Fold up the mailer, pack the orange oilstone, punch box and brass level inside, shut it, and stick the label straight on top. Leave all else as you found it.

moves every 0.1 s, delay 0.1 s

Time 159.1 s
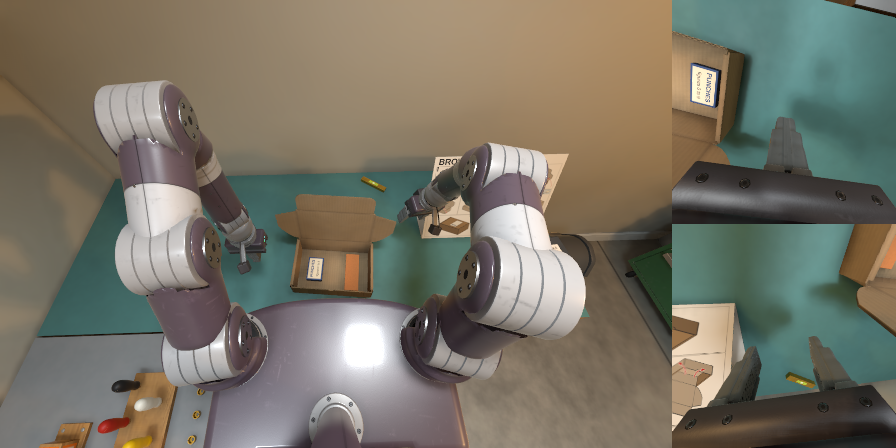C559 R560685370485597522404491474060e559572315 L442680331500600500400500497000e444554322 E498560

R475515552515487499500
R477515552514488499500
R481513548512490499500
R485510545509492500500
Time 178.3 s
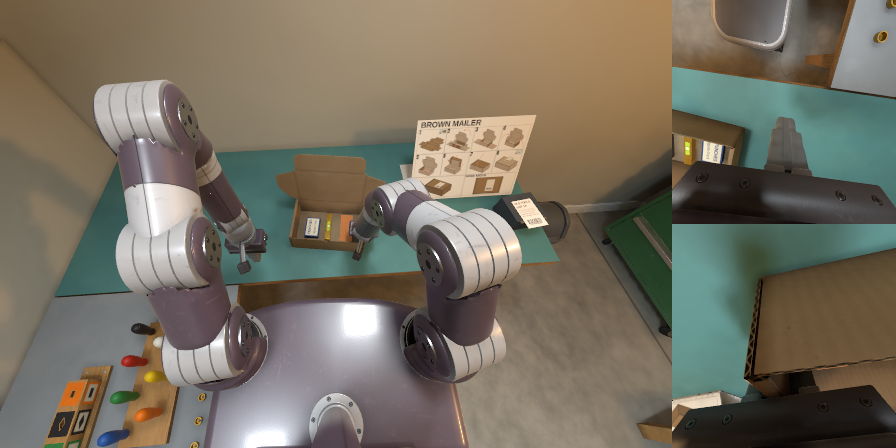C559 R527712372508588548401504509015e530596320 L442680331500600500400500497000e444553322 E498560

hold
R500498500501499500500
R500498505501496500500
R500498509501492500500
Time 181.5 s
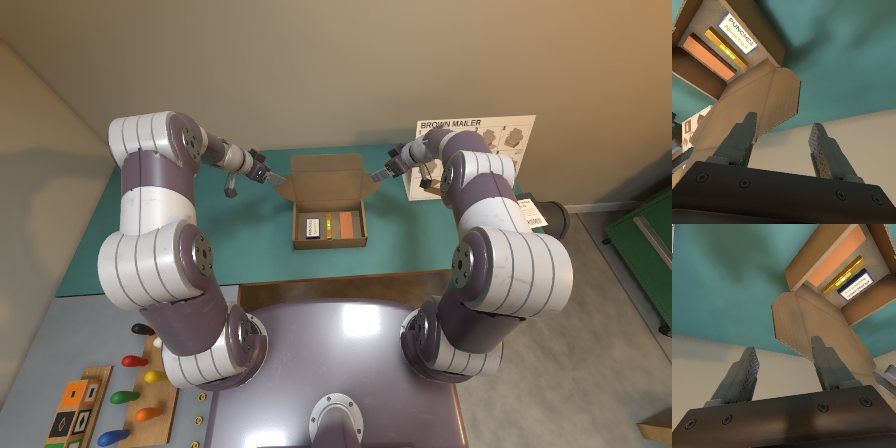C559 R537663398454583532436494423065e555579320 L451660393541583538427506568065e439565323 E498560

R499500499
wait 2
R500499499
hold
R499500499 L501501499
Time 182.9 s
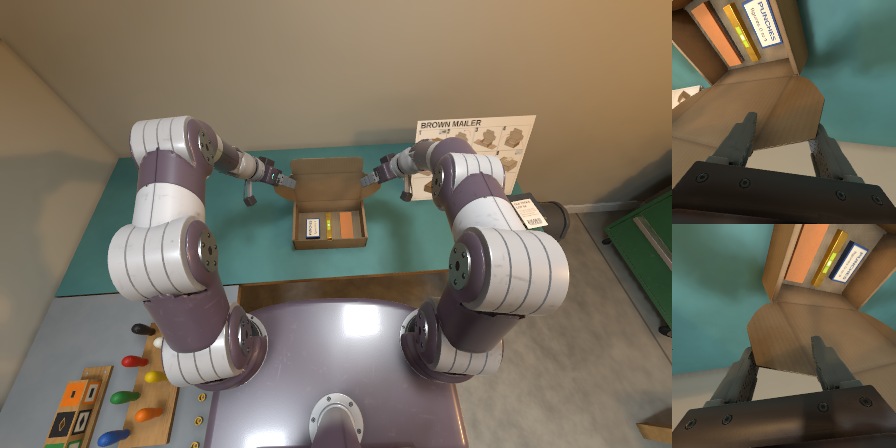C559 R530671395455583533418477448065e552580320 L458668393543582537414524546065e442569326 E498560

R499498489487523510500 L502497490487476489500
R497499488487523510500 L503497489488476489500
R495499488486523510500 L505498489488476490500
R492499487487522509500 L508499488488478490500
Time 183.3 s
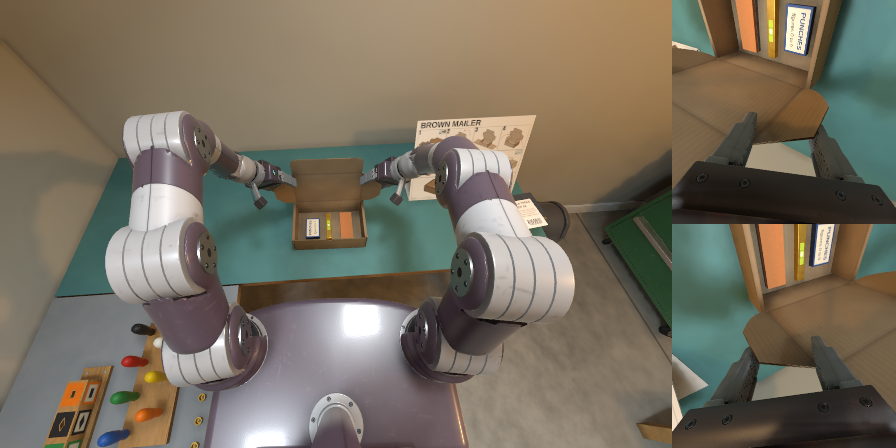C559 R530670391455583534411456490065e552576318 L459667388543583537411545502065e442566324 E498560

R485499485492513506500 L516499486493487494500
R477500483498503502500 L524499484498497498500
R472499484503496499500 L529499486502504501500
R469498488505492497500 L531499490504508503500
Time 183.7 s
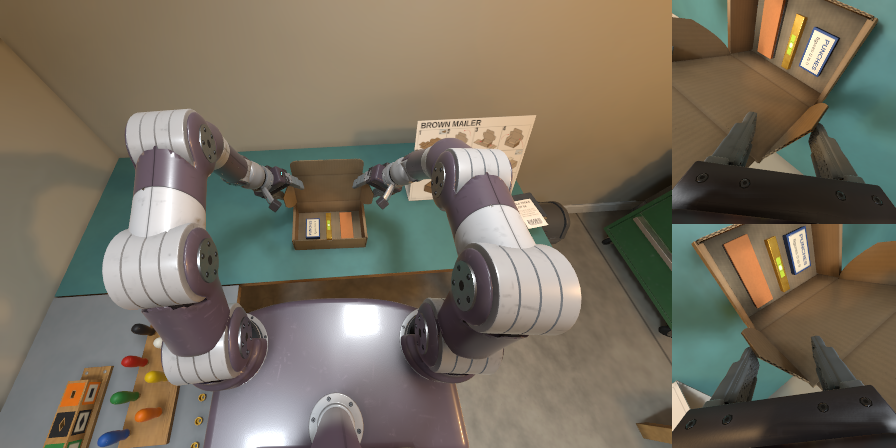C559 R523670385455583533413450508065e549573316 L467667383542583537415550485065e446563322 E498560

R470498494506489496500 L530499496506511505500
R473498499506488496500 L527499500506512505500
R483499501504491498500 L518498501504509503500
L508498500
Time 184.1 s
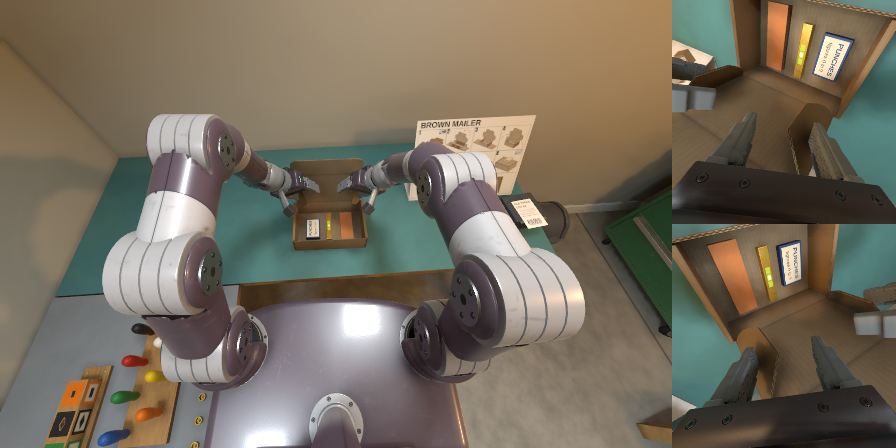C559 R511670383456583533411456491065e543573313 L478667382542583537410544502065e453563320 E498560

R499499499
hold
hold
hold
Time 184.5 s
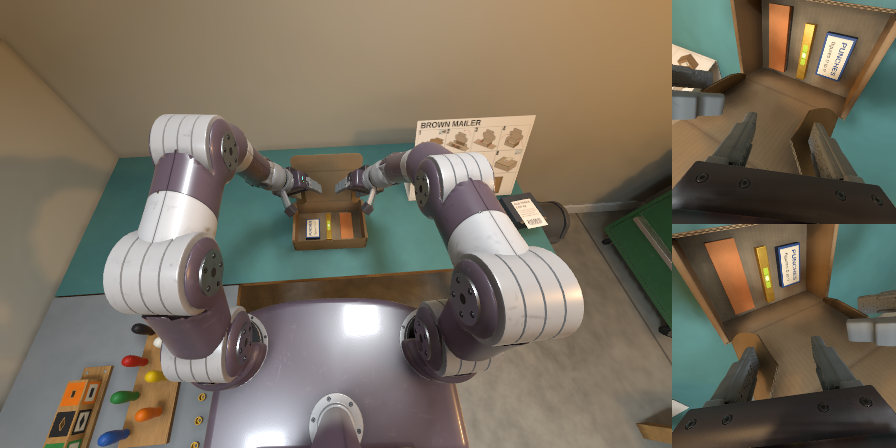C559 R510670383455583533411456489065e542574314 L479667382542583537410544504065e454563321 E498560

R510499498502498499500 L490500497501503501500
R520500496503495498500 L480501495503505502500
R524501495503494498500 L476501494503506502500
R523498496503495498500 L477501495503506503492
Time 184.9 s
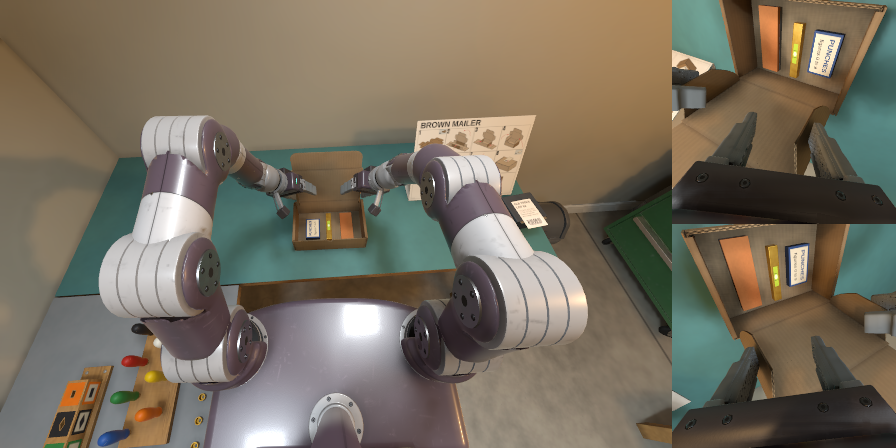C559 R514670382455583533411457485065e544574313 L475667381542583537410543508065e452563320 E498560

R517480498500500500500 L481501498506508509500
R507461500497506502460 L486501502509511515491
R487455499495509503460 L488501503510512518500
R468458496495510503460 L488500504510512518492
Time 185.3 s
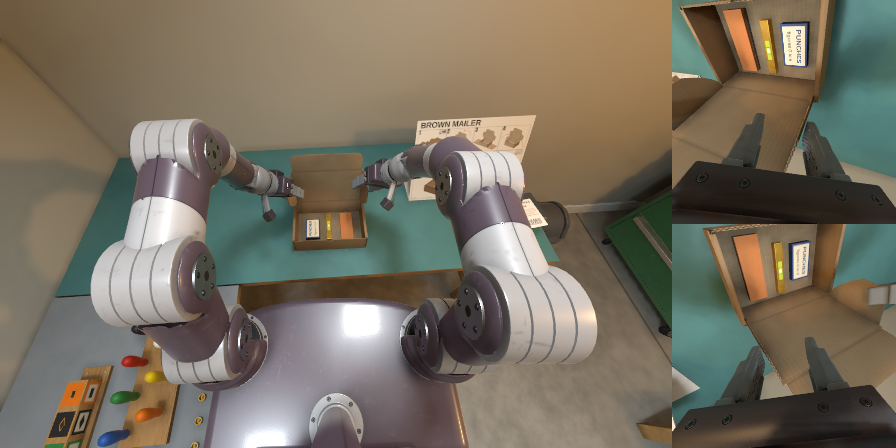C559 R521660382455582534411457487035e548568309 L466668381535585540407526525048e449563318 E498560

R456463495495510503475 L488501505510512518500
R450466494495509503500 L489501505509511517460
R449468495495509504500 L493500502505507510500
R452470499495509504500
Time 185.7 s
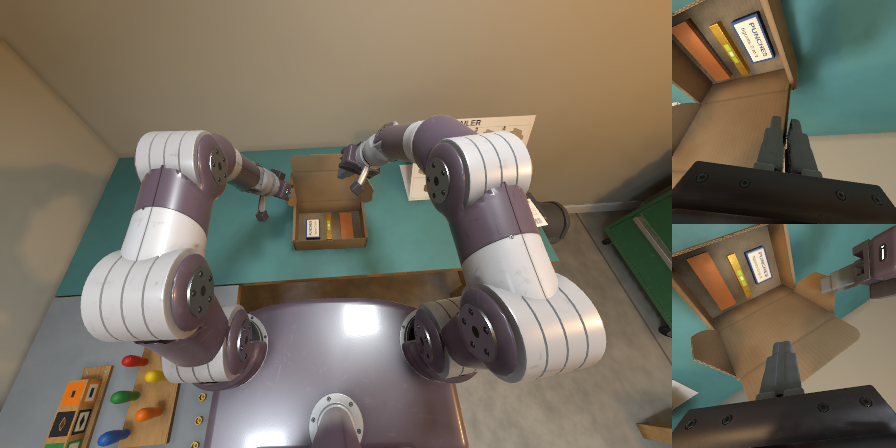C559 R502644381456583535412453503000e541557305 L461669384521586547409499542003e451564314 E498560

R461478514497506503500 L501499499501500501500
R471486532499503501500
R478493543
R482498544
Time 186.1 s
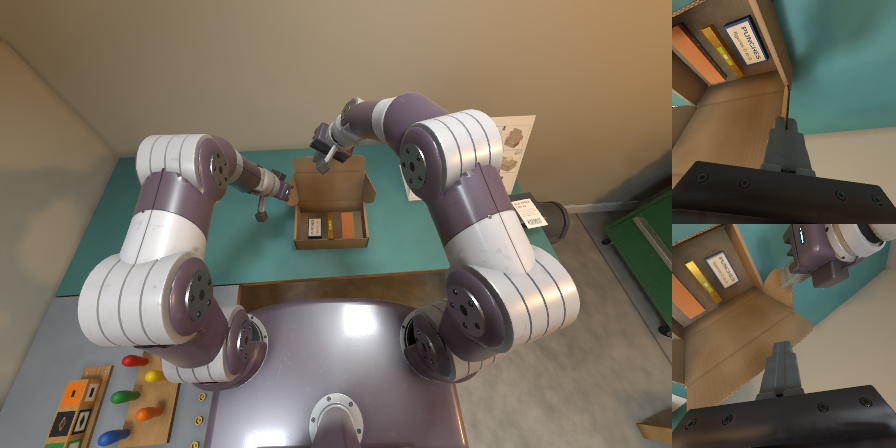C559 R486636390457583535414451512000e533555310 L461669384520586547410498543002e452565314 E498560

R488510532
R494521517
R499528507
R501528503501500501500
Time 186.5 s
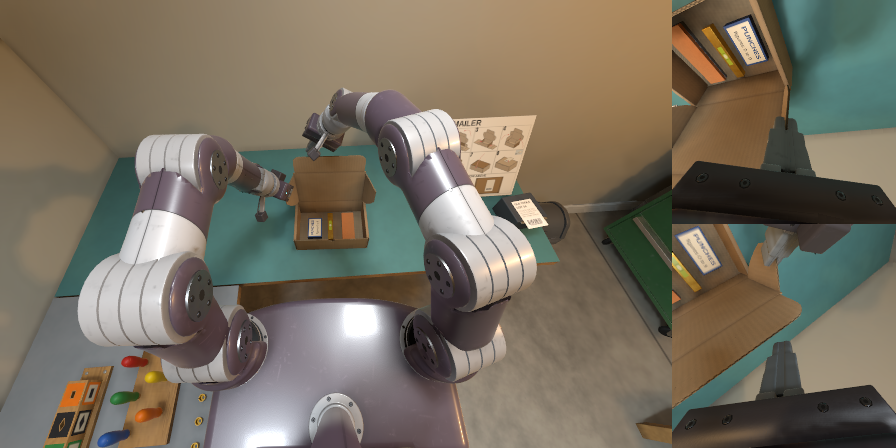C559 R481642401457583535414450512000e529563321 L462669383520586547410498543002e452565313 E498560

R501519500
hold
R501500499 L500498499
hold
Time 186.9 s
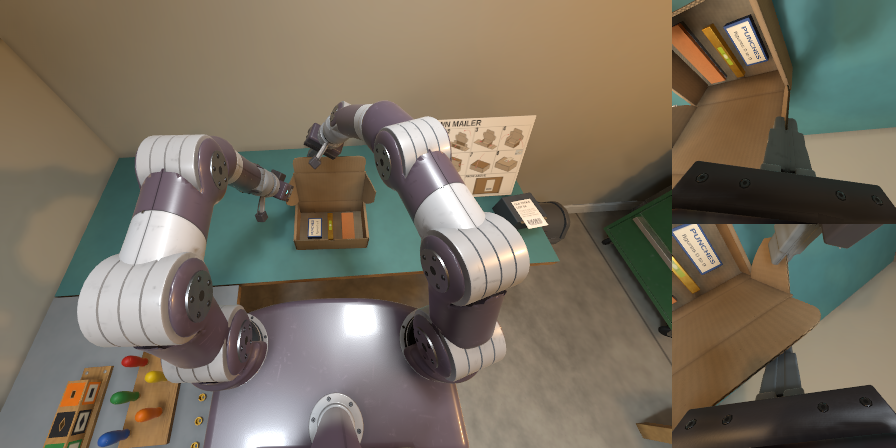C559 R482649402456583535414450511000e528568323 L462669383520586547410498543002e452565313 E498560

R501498496
R501494484
R502489472
R502493464
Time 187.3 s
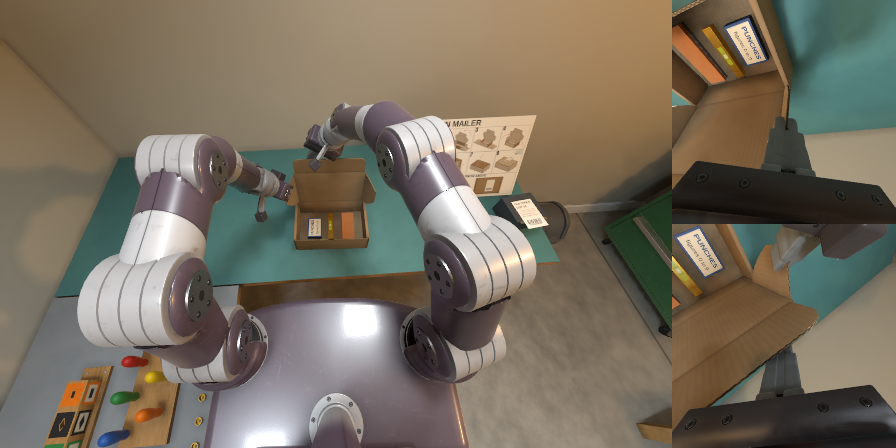C559 R482648398456583535414450511000e528566321 L462669383521586547410498543002e452565313 E498560

R502501462
R501512466
R501523472
R502532480
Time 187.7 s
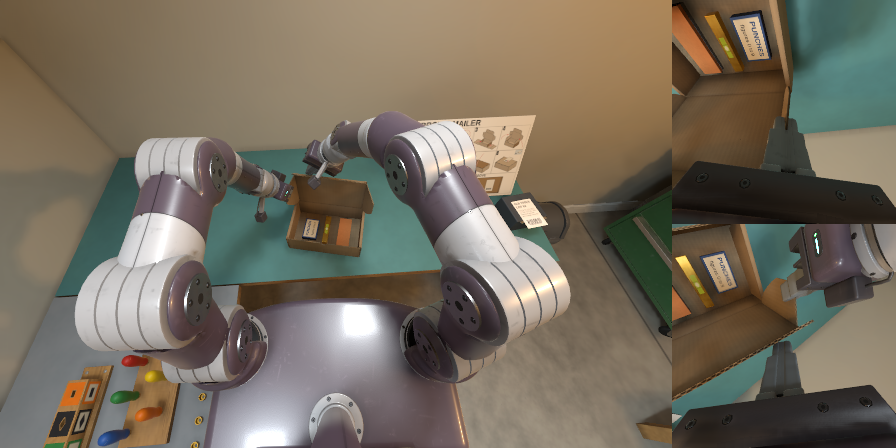C559 R482649385456582537414449511000e530561312 L462668383521585548411497545002e452565313 E498560

R502536489
R502536498
R502533505
R502528509499500500500
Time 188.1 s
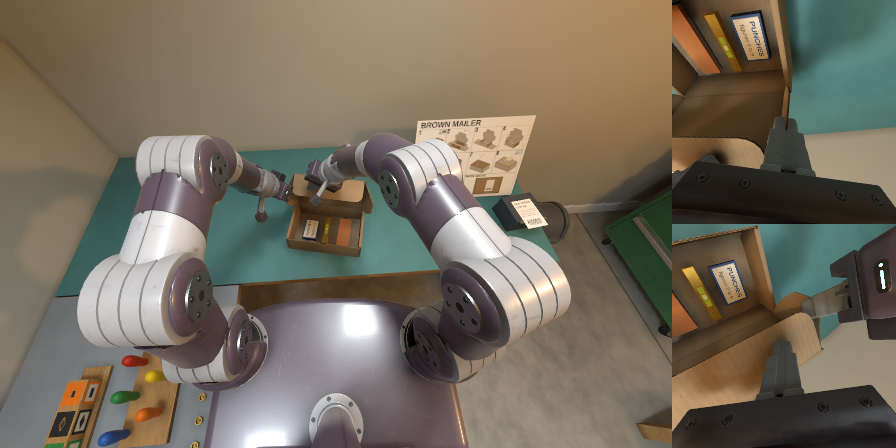C559 R482662383456582536414450511000e529568312 L461669383521586547410498543002e452565313 E498560

R502522507
R503496498
R505470487
R510453489
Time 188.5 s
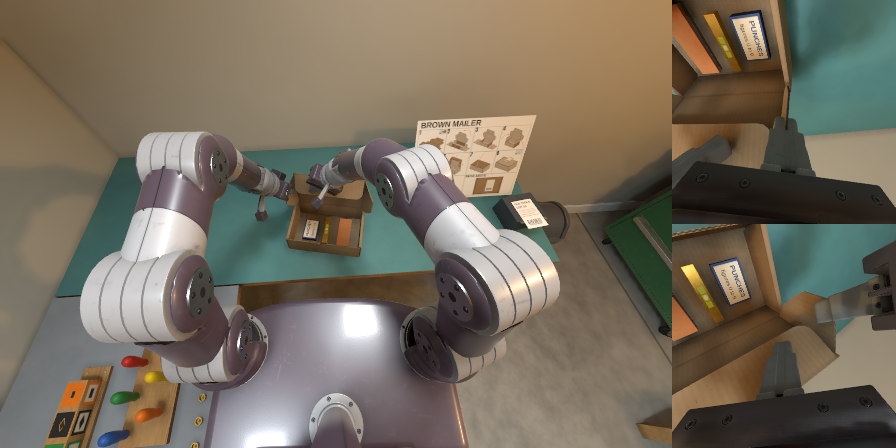C559 R483665383456583535414450512000e528573314 L461669383520586546410498543002e452565313 E498560

R517453495
R532468500
R545484503499500500510 L501499500500500500523
R551492504499501500506
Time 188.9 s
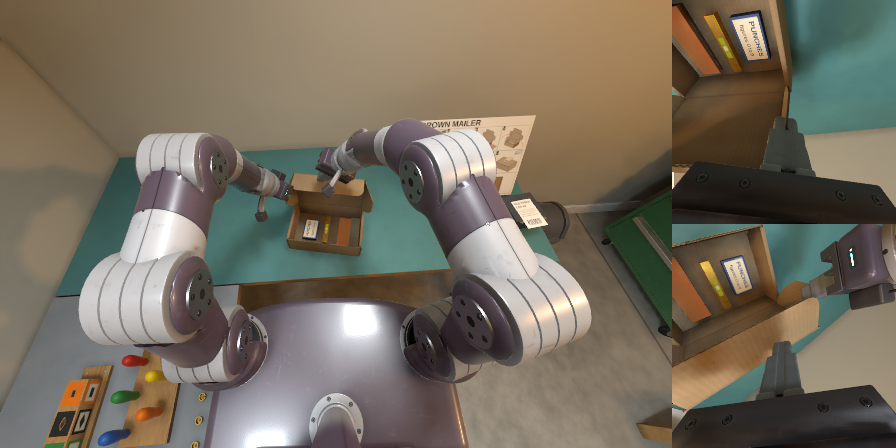C559 R493650382456583535414449512000e534560308 L461669384520586547410498543002e452565314 E498560

R551494504497504501517 L500496498500500500514
R543497504490513505500 L496483491499498498500
R535500505483522508521 L492471486496493495513
R532501507480527509500 L491477492490482489500
